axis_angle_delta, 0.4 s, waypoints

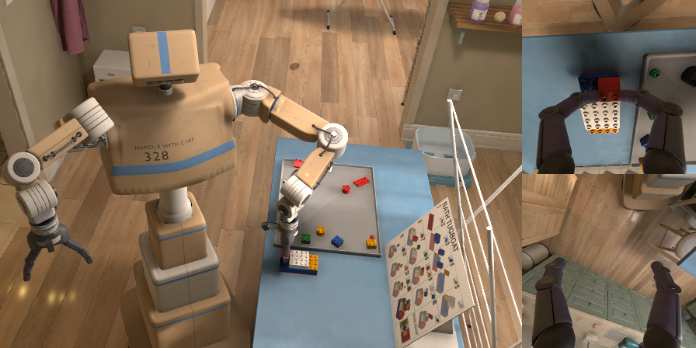R 406 -394 368, 0 0 -100, 0 100 0, 126, tips 0 -74 146, 0 74 147. L 328 294 43, 0 3 -100, -87 48 2, 25, tips 0 22 130, 0 -20 130. Base. Camera 1354 -312 1431, -68 33 -66, 40 92 5

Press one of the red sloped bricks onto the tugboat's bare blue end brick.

right position: 0.0 -0.1 0.0; index: 0.0 0.0 0.0
left position: 0.0 -0.1 -1.3; rotation: -0.71 0.26 -0.65 0.1; gripper: 1.1; thumb: 0.0 -0.8 -0.4; index: 0.0 1.4 -0.6
